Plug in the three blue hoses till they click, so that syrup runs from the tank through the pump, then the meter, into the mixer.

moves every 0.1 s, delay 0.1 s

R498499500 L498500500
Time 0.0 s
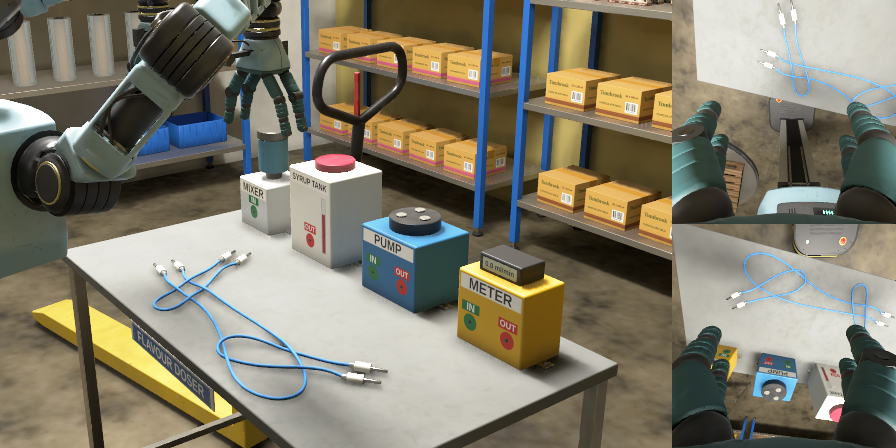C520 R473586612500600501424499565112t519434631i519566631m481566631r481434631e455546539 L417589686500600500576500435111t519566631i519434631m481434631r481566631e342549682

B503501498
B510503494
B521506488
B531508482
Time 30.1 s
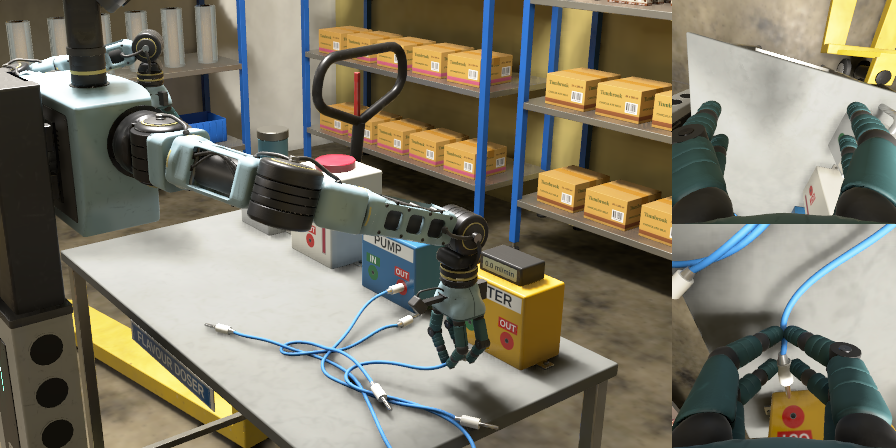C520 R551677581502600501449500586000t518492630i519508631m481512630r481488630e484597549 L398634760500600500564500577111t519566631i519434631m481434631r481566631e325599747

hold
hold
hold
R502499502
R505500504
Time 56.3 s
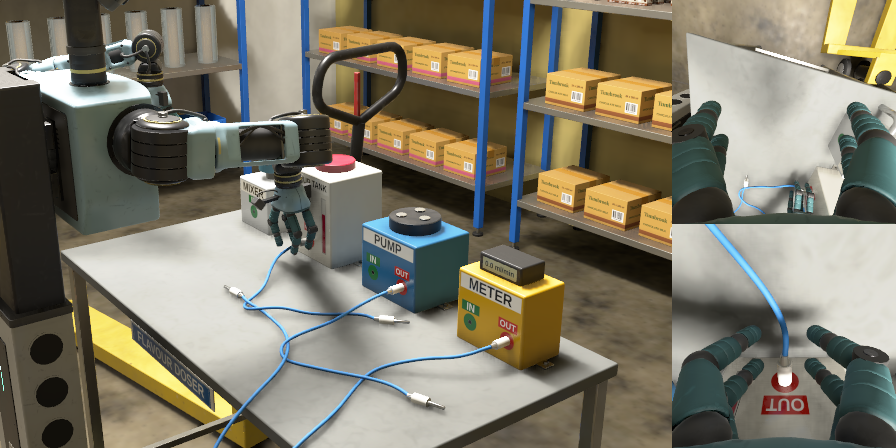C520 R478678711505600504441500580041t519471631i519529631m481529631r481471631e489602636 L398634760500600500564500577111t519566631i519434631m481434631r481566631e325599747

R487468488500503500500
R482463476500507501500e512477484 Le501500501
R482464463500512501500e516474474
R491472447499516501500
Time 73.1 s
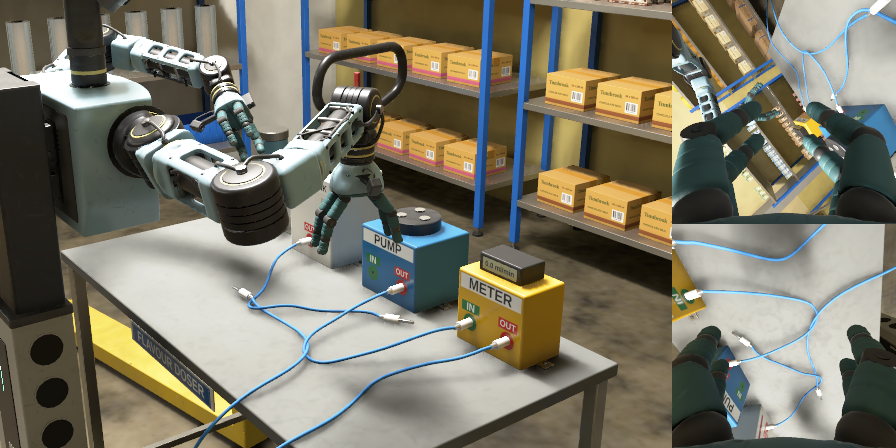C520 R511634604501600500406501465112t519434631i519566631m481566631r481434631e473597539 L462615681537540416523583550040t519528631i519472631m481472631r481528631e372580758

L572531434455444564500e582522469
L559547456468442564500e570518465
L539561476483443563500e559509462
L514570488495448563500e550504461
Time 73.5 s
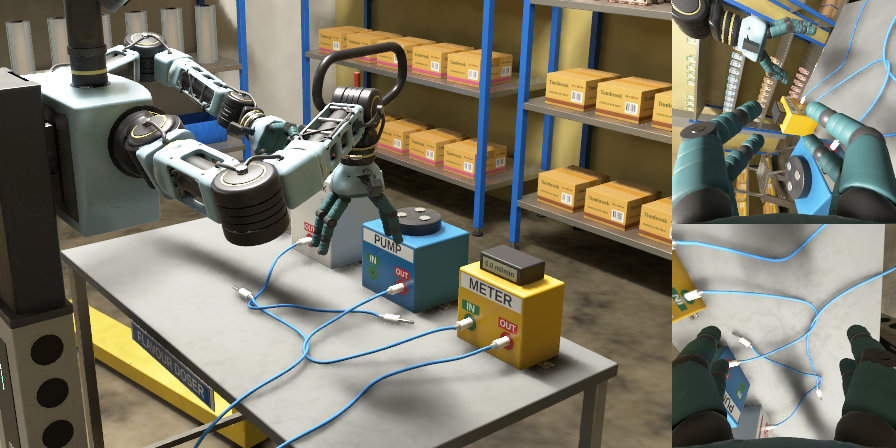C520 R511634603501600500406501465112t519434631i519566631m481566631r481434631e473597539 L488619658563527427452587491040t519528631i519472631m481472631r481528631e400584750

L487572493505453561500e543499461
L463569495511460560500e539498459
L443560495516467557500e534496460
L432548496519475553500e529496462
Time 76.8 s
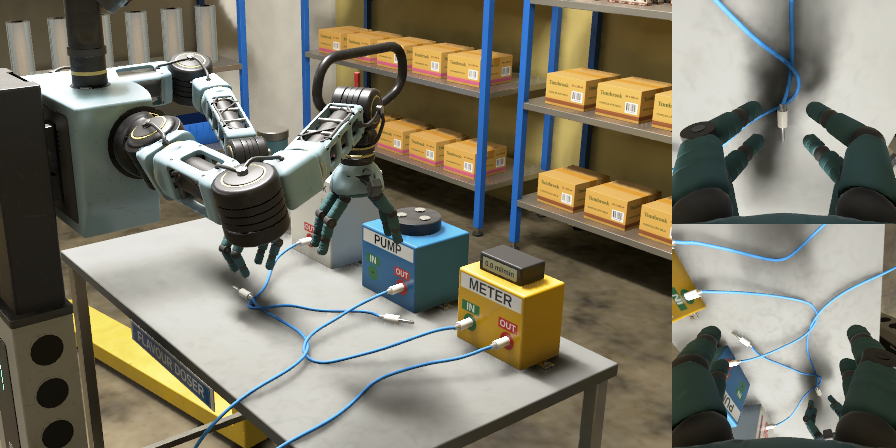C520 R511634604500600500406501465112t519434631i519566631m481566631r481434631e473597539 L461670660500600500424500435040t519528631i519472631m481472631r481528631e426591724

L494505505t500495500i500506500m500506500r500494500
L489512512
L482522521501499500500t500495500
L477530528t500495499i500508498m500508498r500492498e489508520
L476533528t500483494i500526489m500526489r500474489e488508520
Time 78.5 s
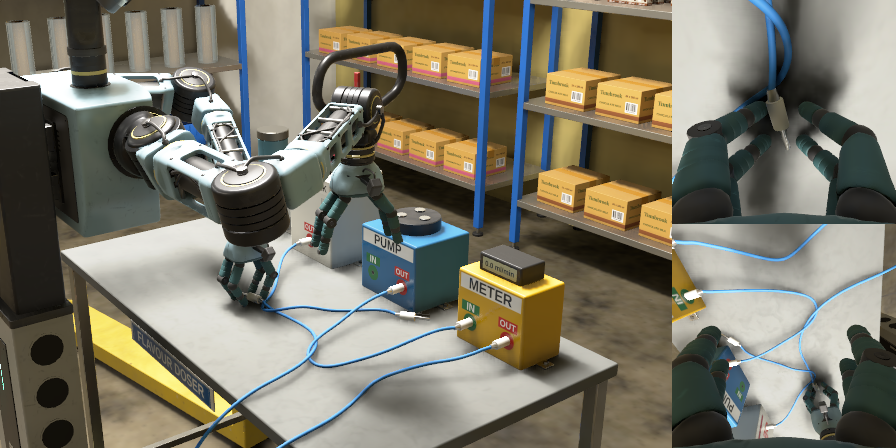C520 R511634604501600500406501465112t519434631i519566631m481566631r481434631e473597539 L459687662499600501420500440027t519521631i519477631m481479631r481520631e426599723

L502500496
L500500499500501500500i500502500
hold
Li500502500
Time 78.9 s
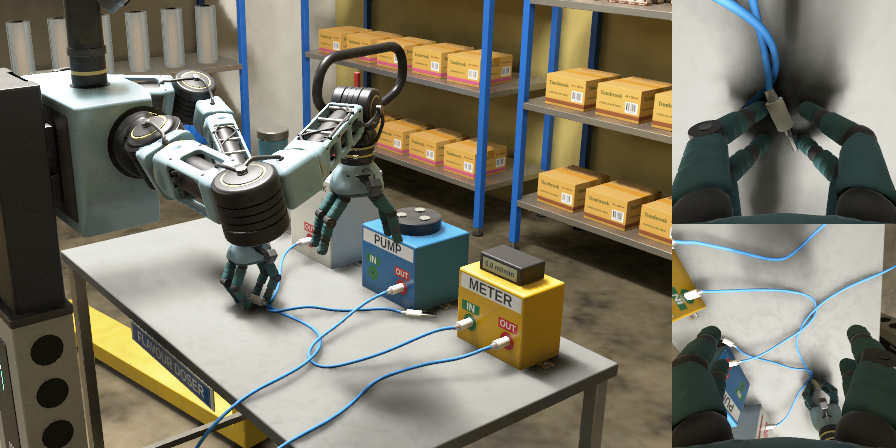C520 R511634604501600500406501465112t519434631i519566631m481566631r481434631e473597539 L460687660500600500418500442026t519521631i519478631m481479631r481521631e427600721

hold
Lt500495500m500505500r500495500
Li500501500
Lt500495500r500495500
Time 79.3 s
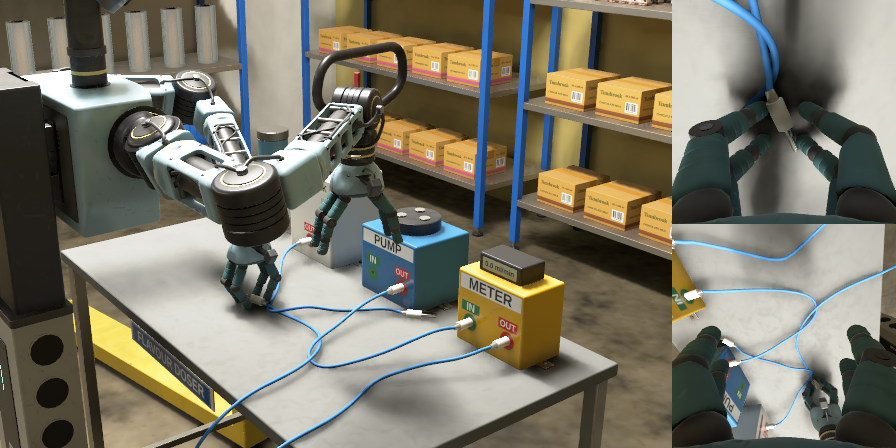C520 R511634604500600500406501465112t519434631i519566631m481566631r481434631e473597539 L460687660500600501418500442025t519520631i519479631m481480631r481520631e427600721

L499499500t500495500m500505500r500495500
Lt500495500m500505500r500495500
Lt500495500r500495500
Lt500495500i500501500m500505500r500495500
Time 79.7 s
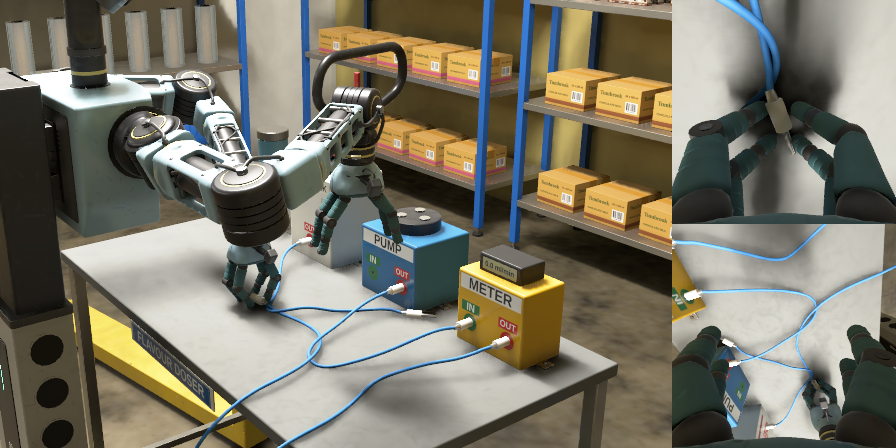C520 R511634604500600500406501465112t519434631i519566631m481566631r481434631e473597539 L460687660500600501418500442018t519513631i519478632m481486631r481514631e427600721

Lt500495500m500505500r500495500
Lt500495500m500505500r500495500
Lt500495500m500505500r500494500
Lt500500499m500505500r500494500
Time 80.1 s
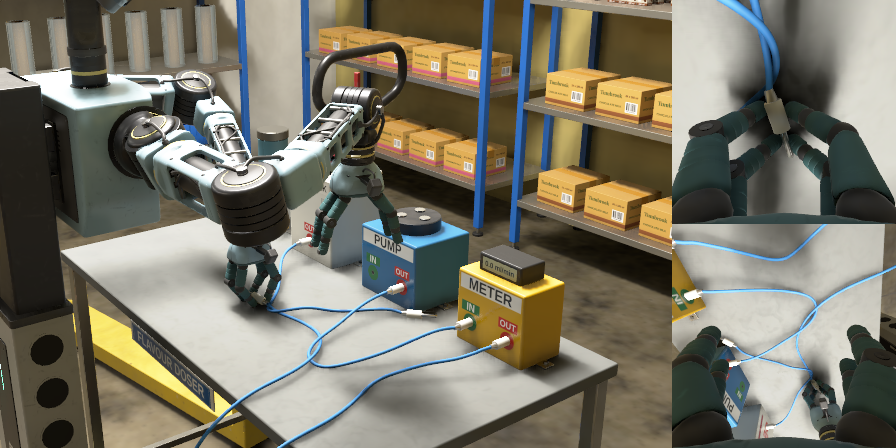C520 R511634604500600500406501465112t519434631i519566631m481566631r481434631e473597539 L460687660500600501418500442013t519507631i519478632m481491631r481509631e427600721

Li500502499m500505500r500494499
L499500500t500501500m500506500r500493499
Li500503499m500503499r500497498
Lt500484492i500527489m500525484r500474484
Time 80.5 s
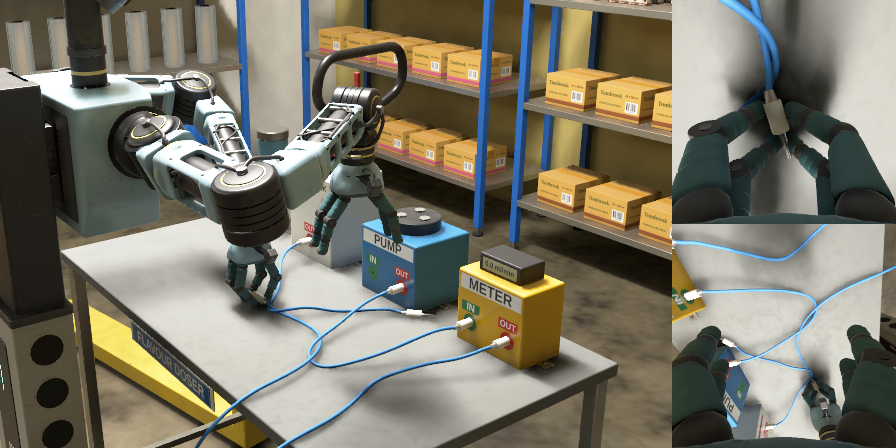C520 R511634603501600500406501465112t519434631i519566631m481566631r481434631e473597539 L460687660500600501418500442014t519507631i519477632m481494632r481506632e427600721

Lt500470479i500547469m500543461r500456460
Lt500464468i500552451m500548441r500450440
L496498503t500471473i500544457m500548441
L493496508500501500500t500474478i500542461m500547446r500452445
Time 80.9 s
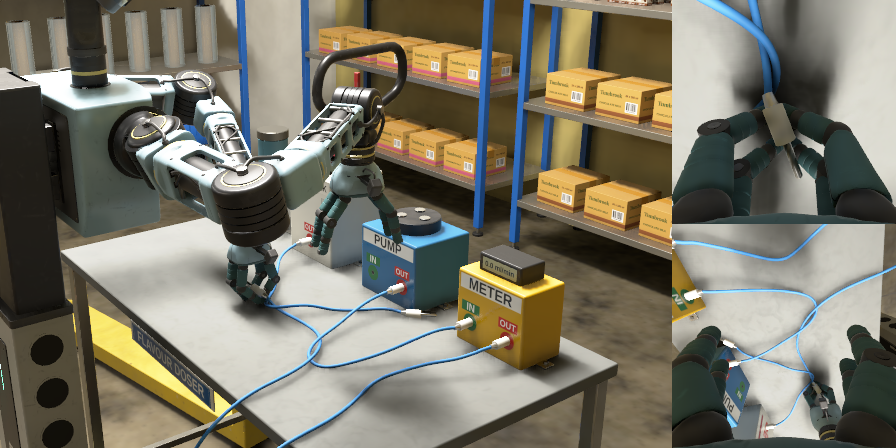C520 R511634604500600500406500465112t519434631i519566631m481566631r481434631e473597539 L460687660500600501418500443000t519498627i519490628m481496631r481505631e427600721

L488494517t500478483i500538469m500544455r500455454
L483493526500502500500t500482488i500533477m500540465r500459464e489488522
L477494536500503500500t500487492i500527484m500534474r500464473e482484532
L473495543500504500500t500488493i500524486m500532477r500467476
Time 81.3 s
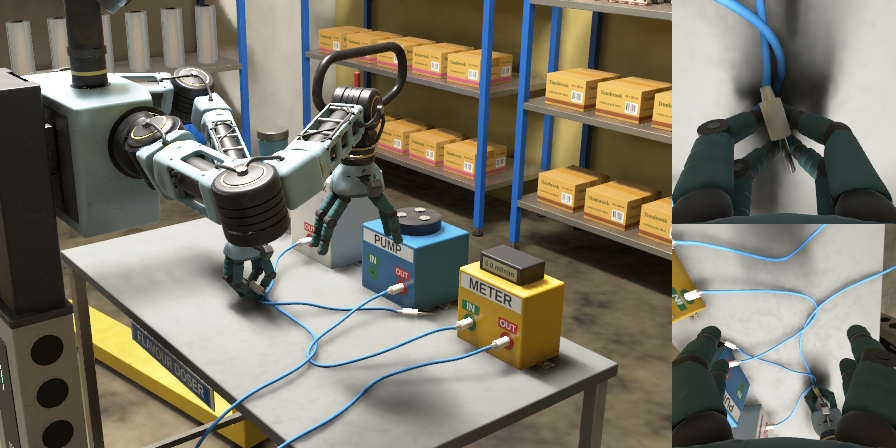C520 R511634603500600500406501465112t519434631i519566631m481566631r481434631e473597539 L458686663500600500418500443000t519498626i519489628m481496631r481505631e425598725

L470497547500504500500t500484490i500529481m500536471r500462470
L467499550500504500500t500482487i500532476m500541464r500458463
L467499551500504500500t500479483i500536470m500544457r500455456
L466500551500504501500t500476480i500540464m500546450r500454449e460487538
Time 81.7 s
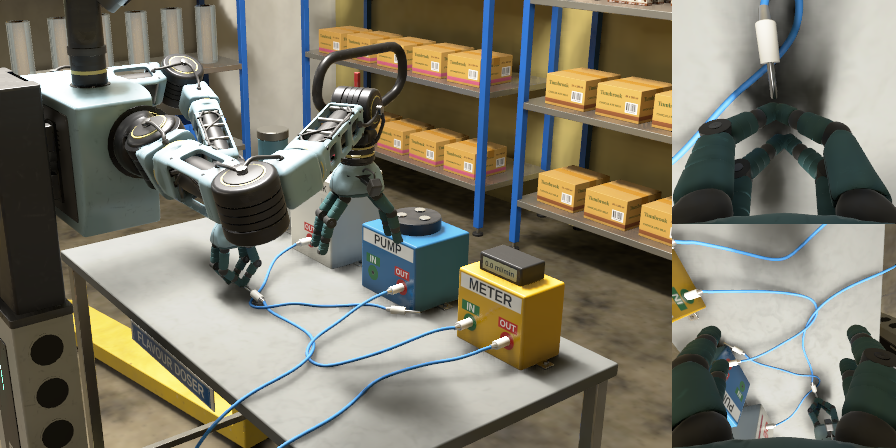C520 R511634604500600500406501465112t519434631i519566631m481566631r481434631e473597539 L449685678501600500415501447000t519497626i519490628m481496631r481505632e416594737

L466500551501504501500t500474477i500543457m500547443r500452442e458486535
L467500551501504501500t500474477i500544456m500547442r500452441e456488531
L468500549501503501500i500544455e452494530
L470501546500503501500e447504529
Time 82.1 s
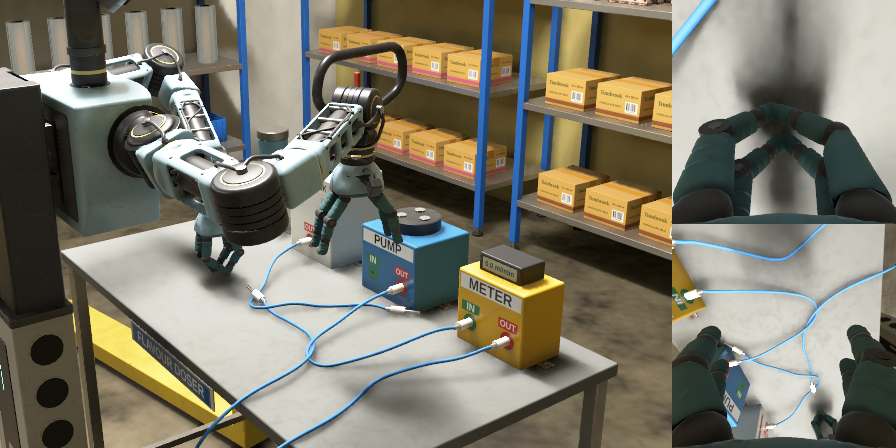C520 R511634604500600500406501465112t519434631i519566631m481566631r481434631e473597539 L440685691500600500413500450000t519496625i519489629m481496631r481505631e403590748

L474503540500503500500m500547442e448512525
L477505534t500479482i500541462m500545451r500455450e453516519
L483505525501502500500t500483487i500536471m500540460r500459460e466514512
L488505518t500488491i500529479m500535469r500464469e476512508
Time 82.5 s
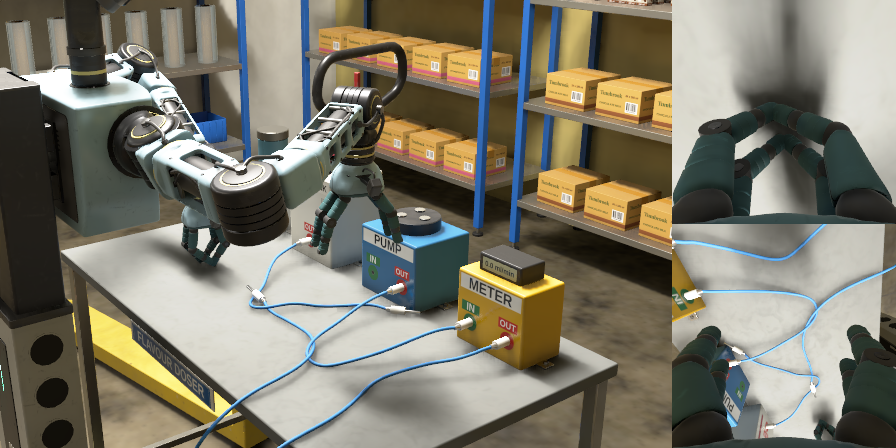C520 R511634604500600500406501465112t519434631i519566631m481566631r481434631e473597539 L430686706500600500412500453000t519496625i519489629m481496631r481505631e387592756

Lt500493495i500521486m500528478r500471478e486507504
Lt500499498i500512492m500520486r500480485
L498500502t500504502i500502498m500510493r500489493
Lt500509504i500493502m500501498r500499498
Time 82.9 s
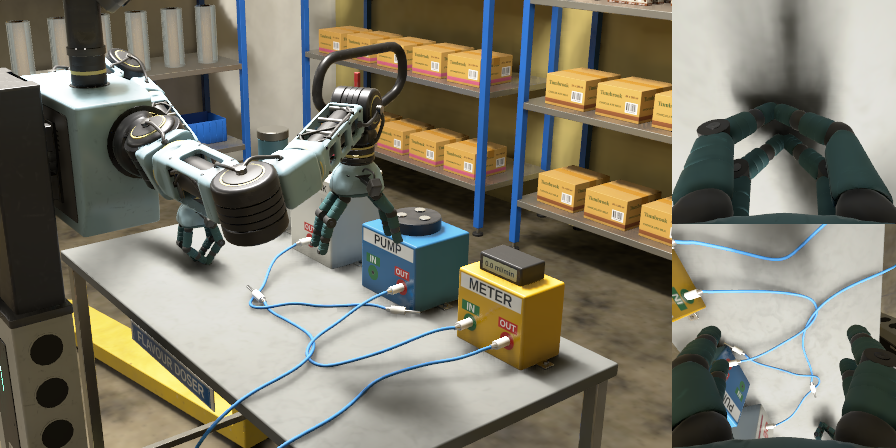C520 R511634604500600500406501465112t519434631i519566631m481566631r481434631e473597539 L427687711500600500411500454000t519498625i519488629m481495630r481505631e380595758

Lt500508504i500493502m500501499
Lt500508504i500496503m500496501r500504501
Lr500503501
Lt500502501
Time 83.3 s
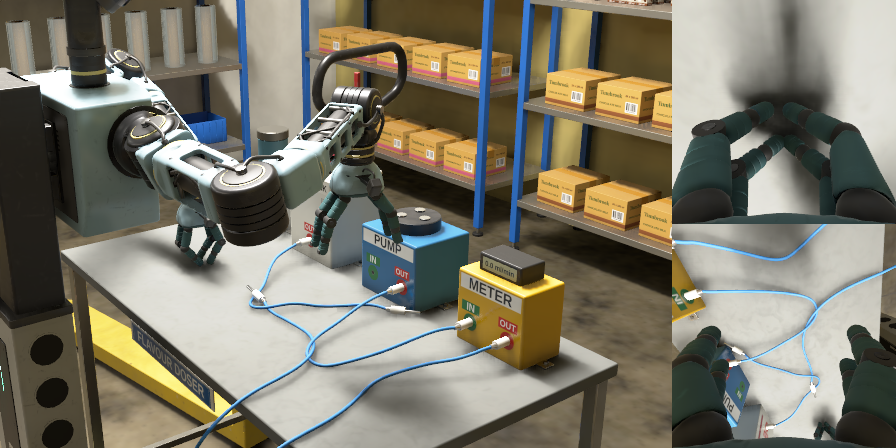C520 R511634604501600500406501465112t519434631i519566631m481566631r481434631e473597539 L427687711500600501411500454008t519507629i519483630m481493630r481507630e380595758

Lt500499500i500503500r500500501
Lt500498500i500504500m500501500r500499500
Lt500503501i500505500m500497501r500502500
Rt500502500i500497500m500497500r500503500 Lt500506501i500501500m500494501r500506500
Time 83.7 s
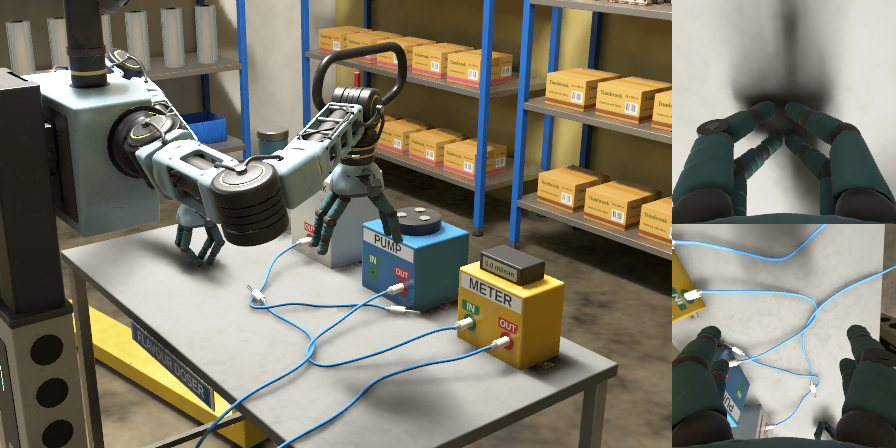C520 R511634604501600500406501465112t519434631i519566631m481566631r481434631e473597539 L427687711500600501411500454006t519508630i519485631m481491631r481509631e380595758

R497502504500504500500t500513500i500488500m500487500r500513500 L498496501t500517500i500488500m500483500r500518500
R494506510500510500500i500488500r500513500 L496491504t500517500i500485500m500482500r500519500
R488513520500520500500t500512500i500489500m500488500r500512500 L493482509r500514500
R482521530500532500500t500512500i500489500m500488500r500512500 L489472515
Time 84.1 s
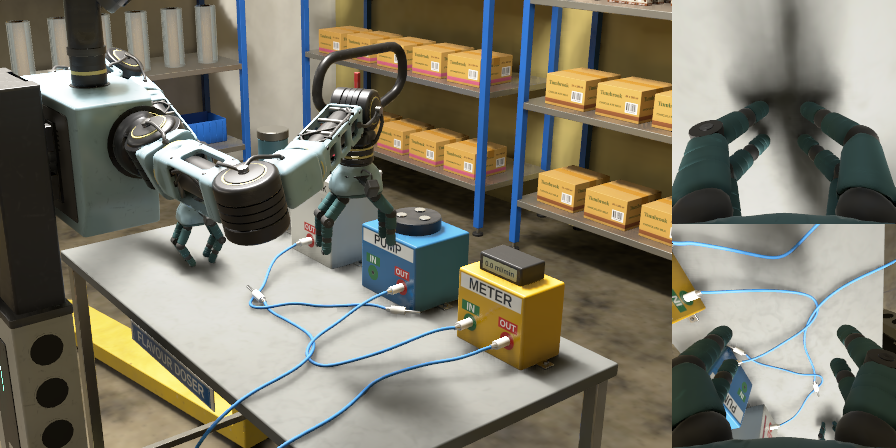C520 R510635604500600500405501468096t519444631i519557631m481556631r481444631e473597539 L427686711500600501411500454028t519523631i519478632m481478631r481522632e379595759

R477527539500542500500t500512500i500489500m500488500r500512500 L484465523500501500500
R473532545500548500500t500512500i500489500m500488500r500512500 L479461531500502500500m500499500e440493504
R472534549501551500500t500512500i500489500m500488500r500512500 L474461540500503501500m500501500r500499500
R471535550501553500500t500512500i500489500m500488500r500512500 L471462547500504501500
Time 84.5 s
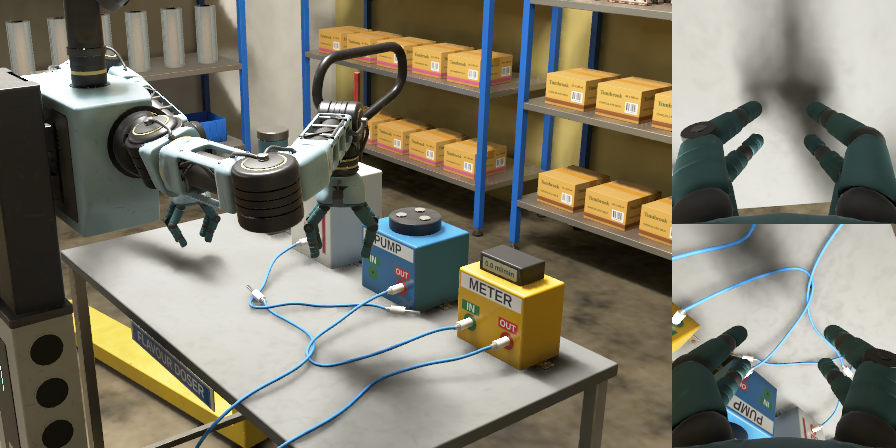C520 R504644617501600499401501513067t519460631i519543631m481542631r481459631e479595543 L422675718501600501411501455040t519528631i519472631m481471631r481529631e367591760

R471535550501553500500t500507500i500489500m500488500r500512500 L468463552500505501500
R471535550501554500500t500505500i500489500m500495500r500505500e535492543 L467463554500505501500
R471536550501553500500t500503500i500495500m500495500r500505500e535493550 L467464553500505501500
R472536549501554500500t500501500r500502500e532495553 L468465551500505501500
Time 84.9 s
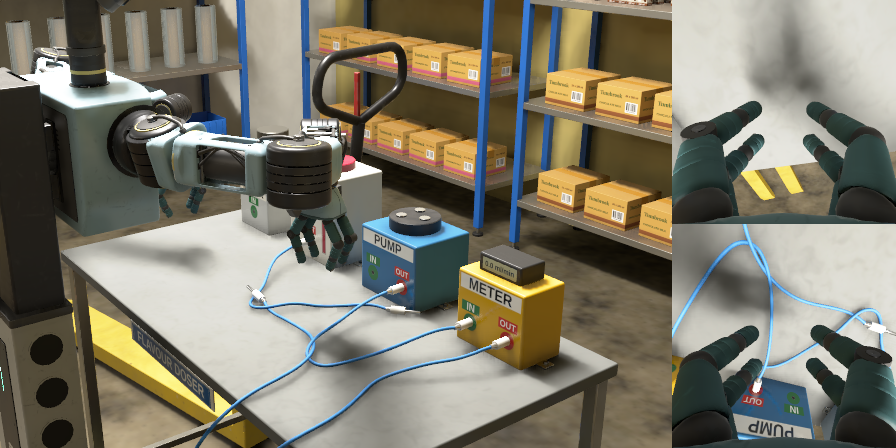C520 R495655632501600499423501564045t519470631i519531632m481531631r481469631e489592554 L413663734500600500408501460040t519528631i519472631m481472631r481528631e344592757

R472535548502552500500t500512497i500483495m500481495r500519495 L473471544500504501500e461513480
R474534546502551500500t500503499i500494499m500495499r500505499 L479477534500503501500
R477528540501543500500t500499500i500501500m500503500r500498500 L486485522500502501500
R482522531501534500500m500508502r500492502
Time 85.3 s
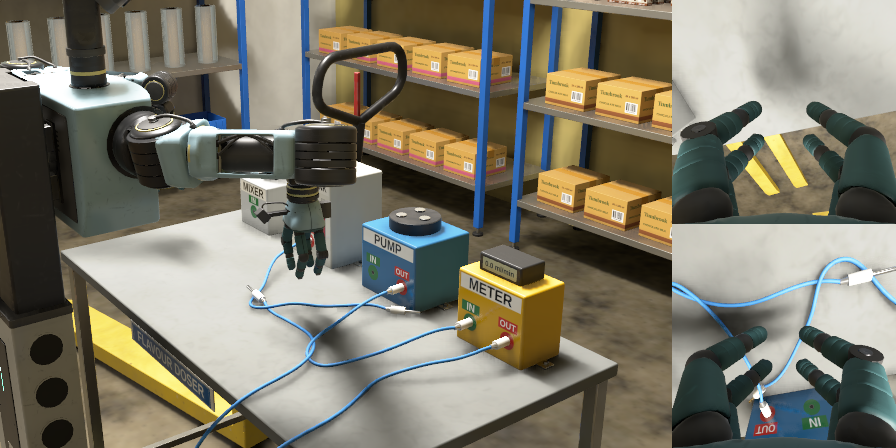C520 R486666647500600499468501595029t519476630i519522630m481521629r481479629e498590572 L405655747500600500407500464040t519528631i519472631m481472631r481528631e329597750

R488514520501522500500t500497501 L496496504
hold
hold
hold
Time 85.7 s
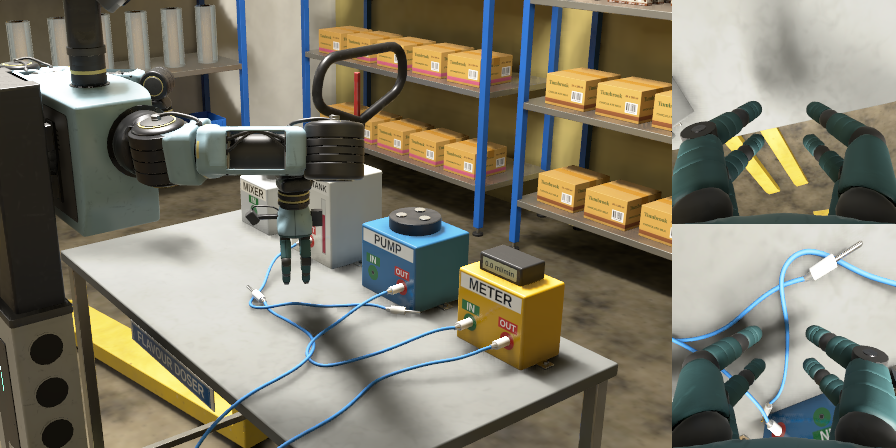C520 R482670653500600499492501600039t519472631i519528631m481528631r481473631e501592583 L403653749500600499407500464040t519528631i519472631m481472631r481528631e327597748

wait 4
R500500499 L500500499
R501500498
hold
L500499498
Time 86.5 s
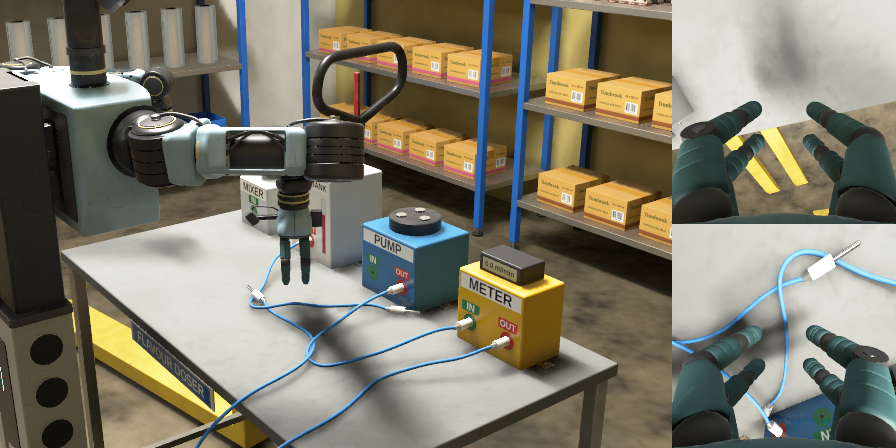C520 R482671653500600500492500600040t519472631i519528631m481528631r481472631e501592583 L403653749500600500407500464040t519528631i519472631m481472631r481528631e327597749

L500499498
hold
hold
R498506500500498501500t500502500i500498500m500497500r500502500
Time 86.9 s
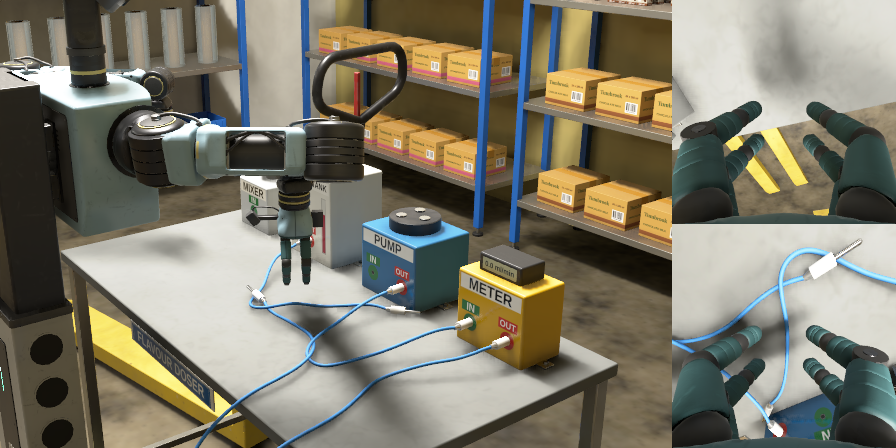C520 R482671653500600500492500600040t519472631i519528631m481528631r481472631e501592583 L404653749500600500407500464040t519528631i519472631m481472631r481528631e327597749

R497513500500496502500t500505500i500495500m500495500r500505500
R495525500500493504500m500495500
R494533500500491505500t500505500i500495500m500495500r500505500
R494536499500491505500t500505500i500496500m500495500r500505500
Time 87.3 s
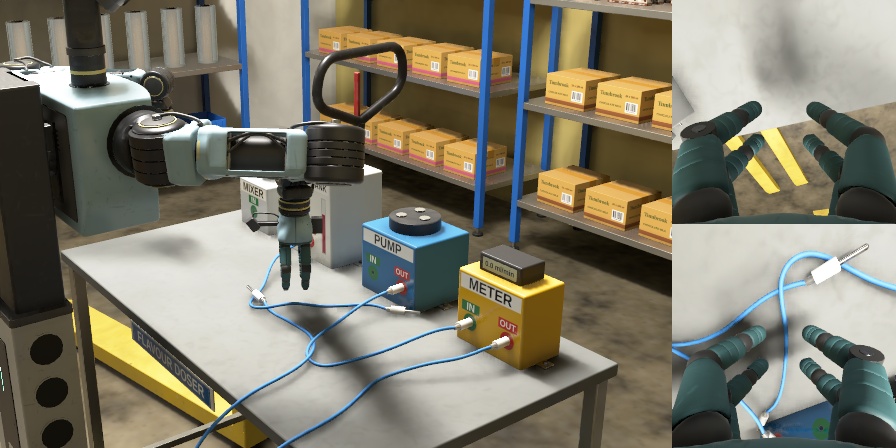C520 R482675653498600499488500599031t519477631i519524631m481523631r481477631e502594584 L404653749500600500407500464040t519528631i519472631m481472631r481528631e327597749

R495533499500493504500t500501500i500499500m500499500r500501500
R497525499t500511496i500483494m500483494r500517494
R498517499t500501500i500497500m500499500r500502500
R499510499t500511496i500484494m500483493r500517493
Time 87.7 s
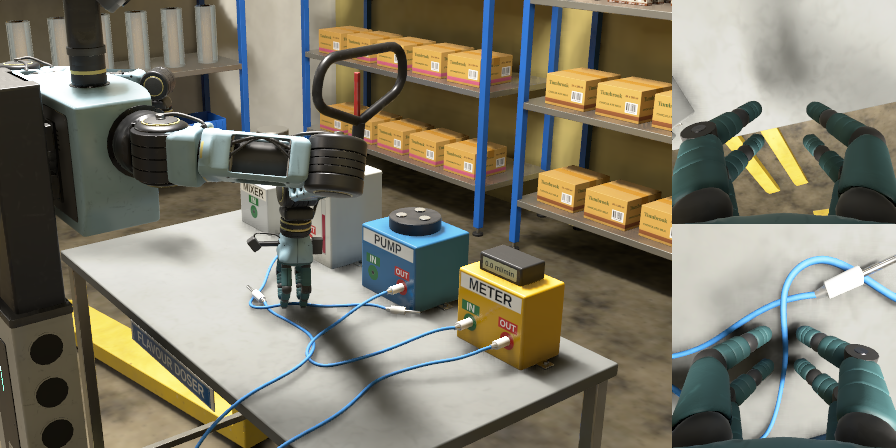C520 R480685654493600499481500598015t519484629i519515629m481514629r481486629e502599586 L404653749500600500407500464040t519528631i519472631m481472631r481528631e327597749

Rt500496502i500505502m500506502r500494502
hold
Rm500510504r500490504
Ri500505502m500505502r500495502
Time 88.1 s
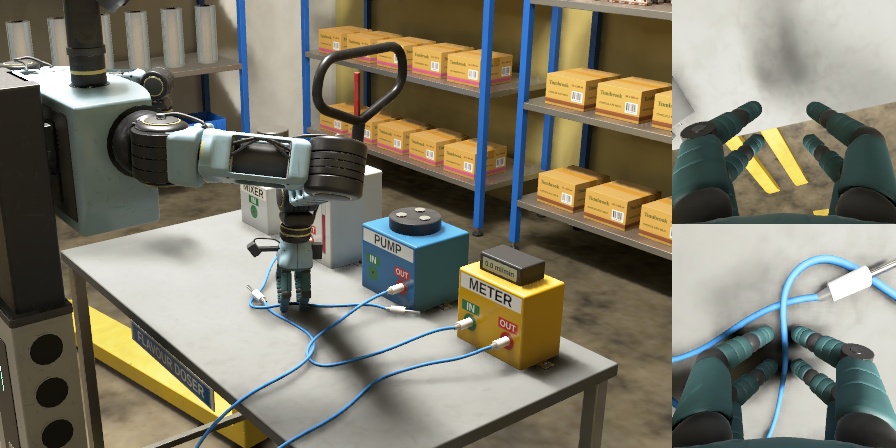C520 R480687653493600499481500598017t519482631i519516630m481516630r481484630e502600587 L404653749500600500407500464040t519528631i519472631m481472631r481528631e327597749

hold
Rt500505500i500497501m500495500r500505500
Ri500496500
Rt500505500i500495500m500495500r500505500
Rt500505500i500495500m500495500r500505500
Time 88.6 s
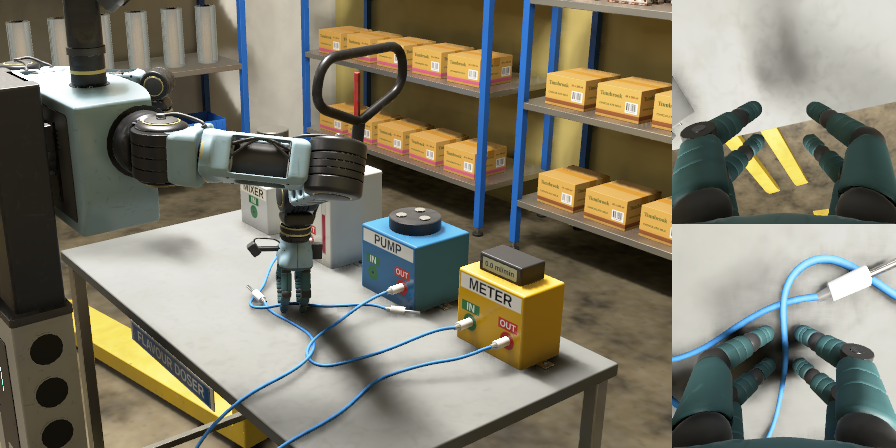C520 R480687654493600499481500598016t519485631i519517631m481515631r481484631e502600587 L404653749500600500407500464040t519528631i519472631m481472631r481528631e327597749

Rt500505500i500495500m500495500r500505500
Rt500505500i500495500m500495500r500505500
Rt500505500i500495500m500495500r500505500
Rt500505500i500495500m500495500r500505500
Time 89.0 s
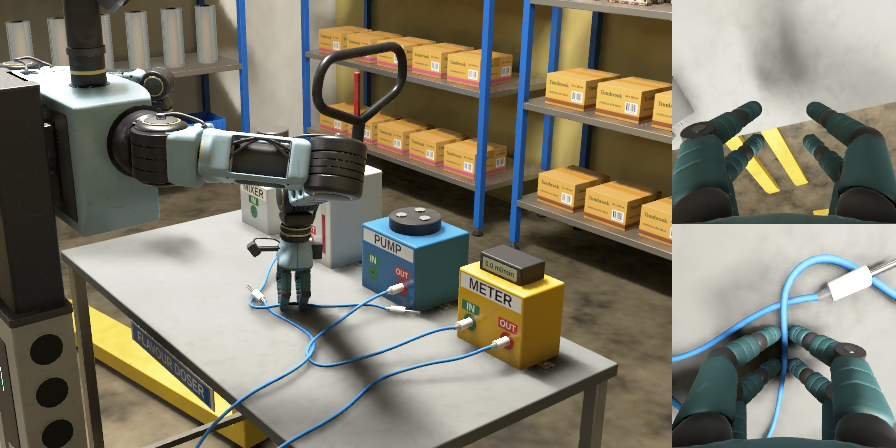C520 R480687654493600499481500598005t519490631i519511631m481511631r481489631e502600587 L404653749500600500407500464040t519528631i519472631m481472631r481528631e327597749

R499501499t500506499i500494499m500494499r500506499
Rt500507499i500493499m500493499r500507499
Rt500503499i500497499m500492499r500508499
Rt500507497i500490496m500491496r500509496
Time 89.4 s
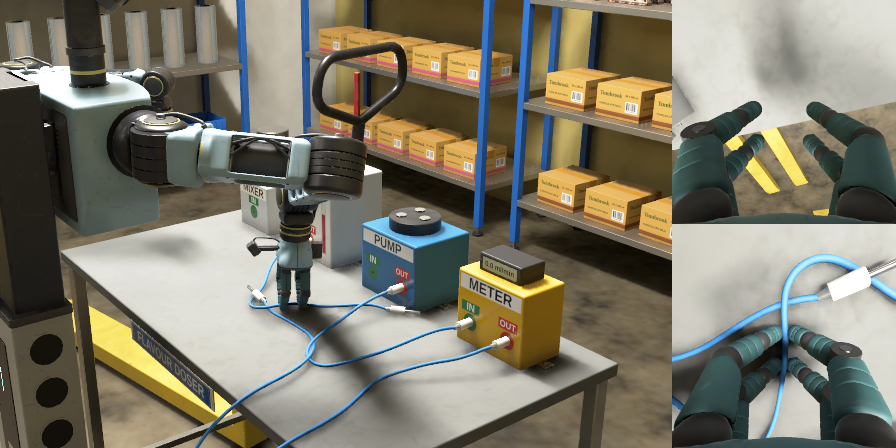C520 R480687654494600499481500598003t519492633i519511633m481510632r481490632e502600587 L404653749500600500407500464040t519528631i519472631m481472631r481528631e327597749

Rt500516492i500478489m500478489r500521489
Rt500523487i500468480m500468480r500532480
R499501499t500525485i500465477m500465477r500534477
R499498499
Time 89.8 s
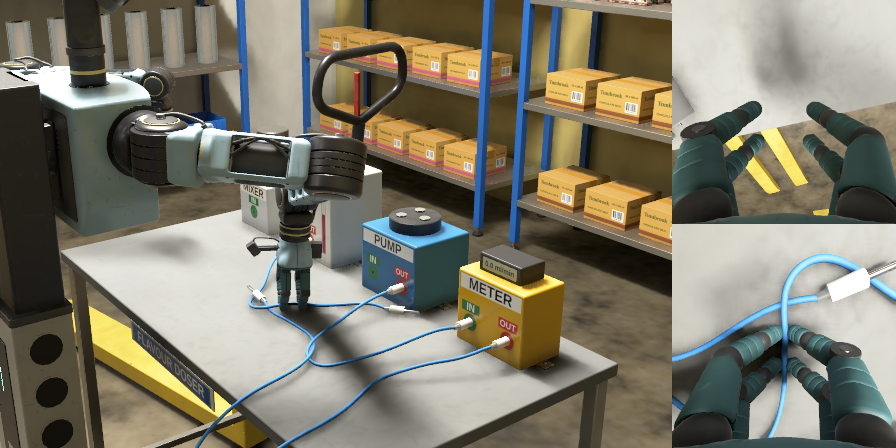C520 R480687654494600499481500598002t519492632i519510632m481509632r481491632e502600587 L404653749500600500407500464040t519528631i519472631m481472631r481528631e327597749

R498493500
R497484503
R495476506500501500500
R490474513500503499500
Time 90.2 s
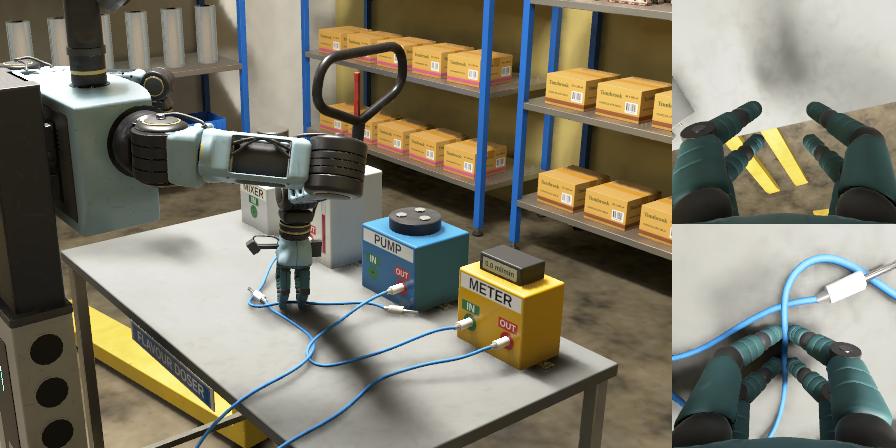C520 R480685654493600499481500598002t519492632i519510632m481509632r481491632e502599587 L404653749500600500407499464040t519528631i519472631m481472631r481528631e327597749

R484477519500506498500
R478484529501510497500
R472490535501513497500e501498545
R469494540501515496500
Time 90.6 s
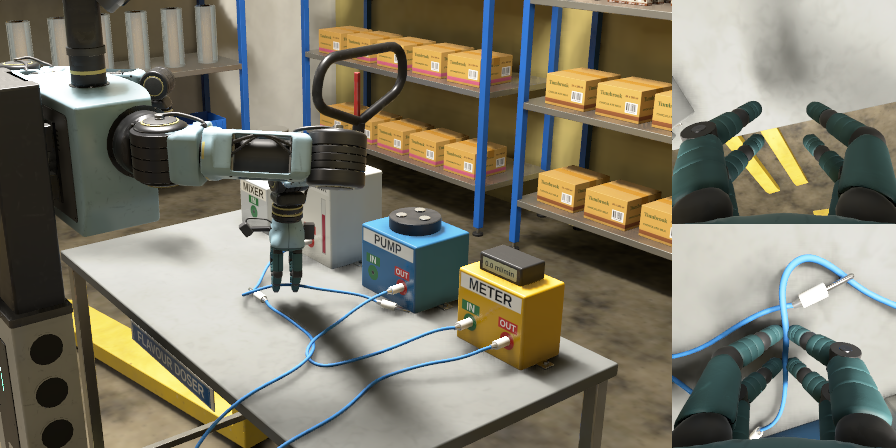C520 R476678659495600499486500599002t519492632i519510632m481509632r481491632e502597591 L404653749500600500407500464040t519528631i519472631m481472631r481528631e327597749

R467497541500516496500
R466499542500517497500
R466502542501517498500
R466504542501517499500
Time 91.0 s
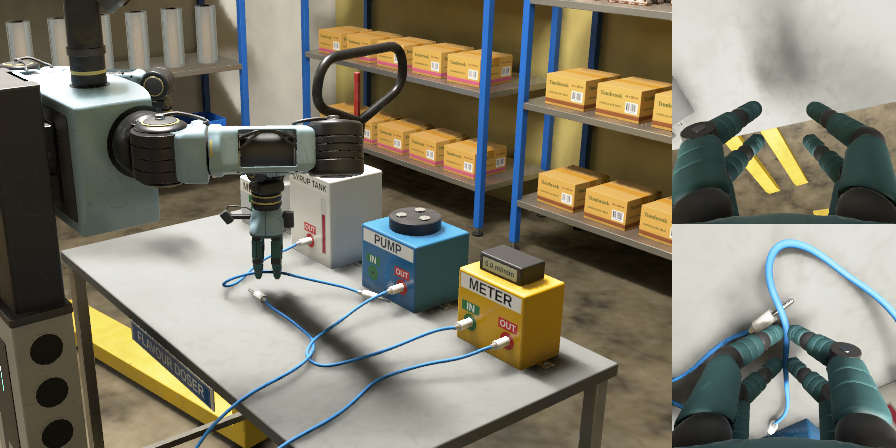C520 R466677672499600499502501600002t519492632i519510632m481509632r481491632e501597608 L404653749500600500407499464040t519528631i519472631m481472631r481528631e327597749

R467505542501516499500
R468506541501516500500e481510546
R470506538501515500500e479509543
R475505531501512500500
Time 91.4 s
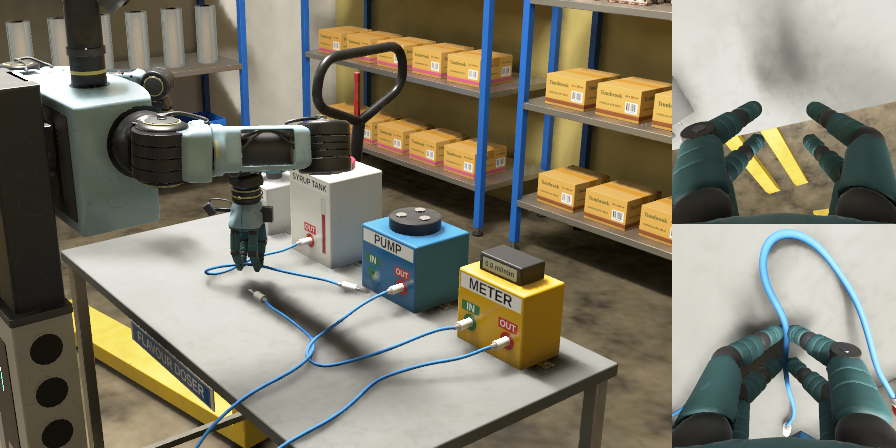C520 R457678683500600499518501598002t519492632i519510632m481509632r481491632e496601624 L404653749500600500407499464040t519528631i519472631m481472631r481528631e327597749

R481504523501509500500
R489502513
R495501506501503500500
hold
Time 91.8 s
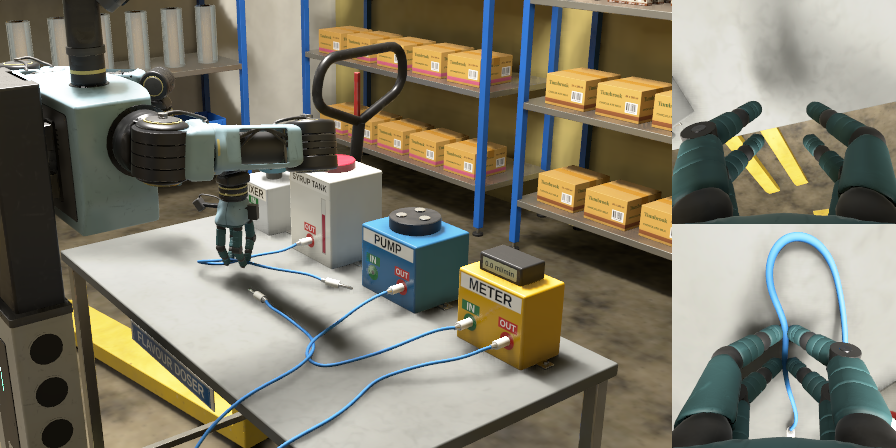C520 R449680693500600499531501595002t519492632i519510632m481509632r481491632e491603633 L404653749500600500407500464040t519528631i519472631m481472631r481528631e327597749

hold
hold
R497502498
R493506498
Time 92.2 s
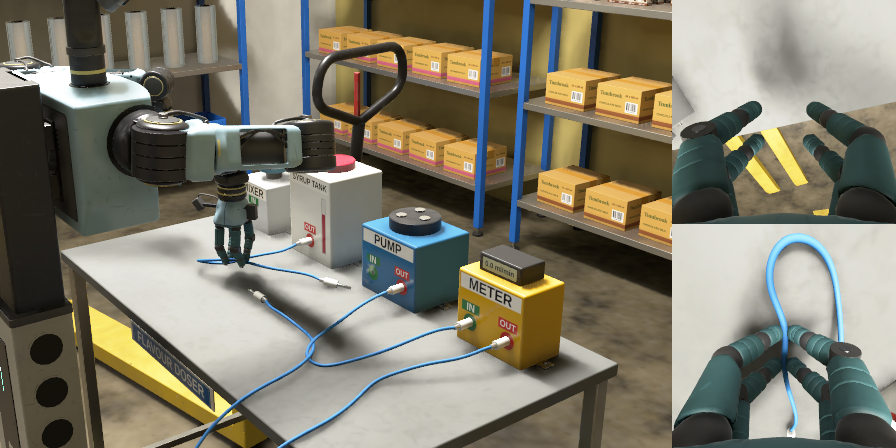C520 R448680694500600500532500595002t519492632i519510632m481509632r481491632e490604633 L404653749500600500407500464040t519528631i519472631m481472631r481528631e327597749

R488512497
R484516496
R484516496
R486514496
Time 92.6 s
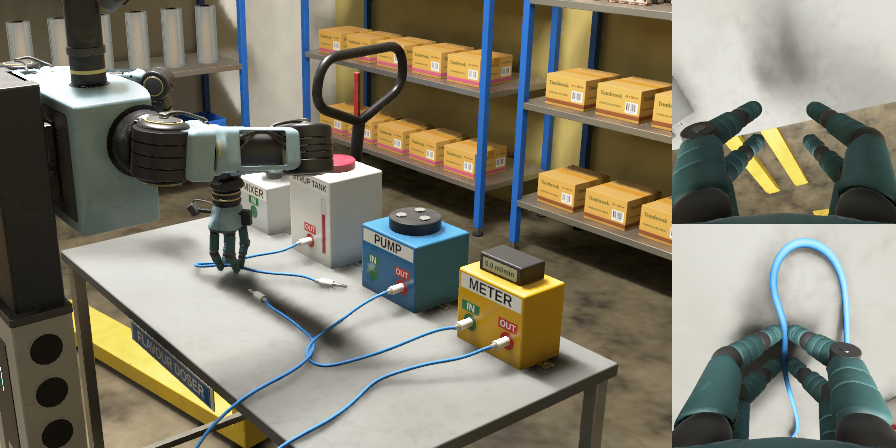C520 R445683693500600500532500595002t519492632i519510632m481509632r481491632e489605634 L404653749500600500407500464040t519528631i519472631m481472631r481528631e327597749

hold
hold
hold
hold
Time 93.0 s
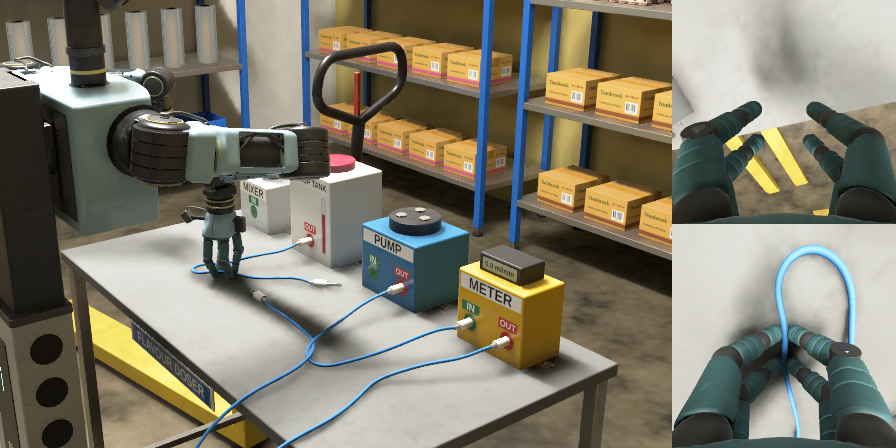C520 R442686693500600500532500595002t519492632i519510632m481509632r481491632e488607636 L404653749500600500407500464040t519528631i519472631m481472631r481528631e327597749

hold
Rt500521488i500469481m500470481r500530481
Rt500506495i500487492m500488492r500512492
Rt500487498i500509498m500510498r500489498
Rt500481499i500518499m500519499r500481499
